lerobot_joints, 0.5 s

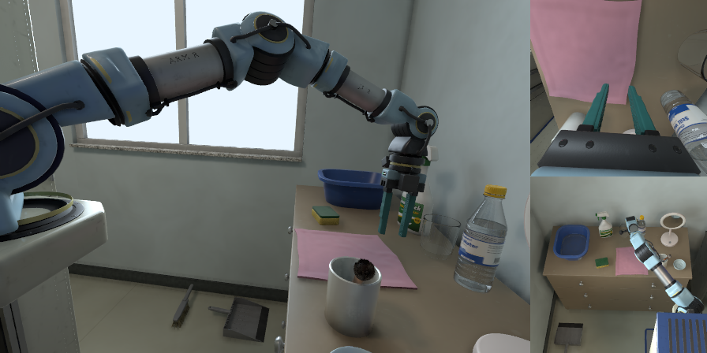R joints 42 62 -37 63 31 70 102, 491 -706 86, -9 6 -99, 3 -100 -7, 36. Torso joints 672. Camera -91 -477 328, 97 12 -23, 14 -99 4
{"j1.pos": 41.8, "j2.pos": 62.4, "j3.pos": -37.1, "j4.pos": 63.2, "j5.pos": 31.3, "j6.pos": 69.6, "j7.pos": 101.5, "grip.pos": 44, "t1.pos": 671.6}

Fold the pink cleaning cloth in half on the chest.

{"j1.pos": 45.2, "j2.pos": 66.3, "j3.pos": -33.8, "j4.pos": 56.9, "j5.pos": 34.9, "j6.pos": 69.1, "j7.pos": 101.3, "grip.pos": 44, "t1.pos": 671.7}
